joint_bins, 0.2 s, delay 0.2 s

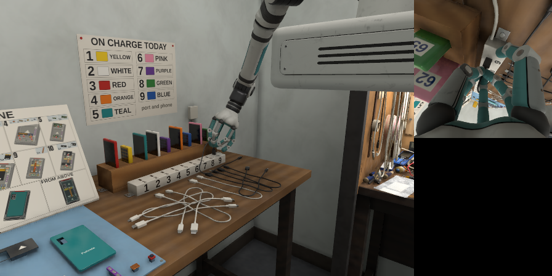R joints 34 73 67 40 49 157, 658 -249 78, 25 42 -87, -78 62 7, 0, tips 0 -5 144, 48 -16 147, 5 4 142, -5 8 146, -10 -1 147. Torso joints 850. Base. Camera -32 560 354, 65 -72 -23, -74 -67 -1

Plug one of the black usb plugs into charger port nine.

128 128 128 128 128 128 15 128 109 136 128 128 128 136 140 135 118 142 136 112 123 135 128 128 128 128
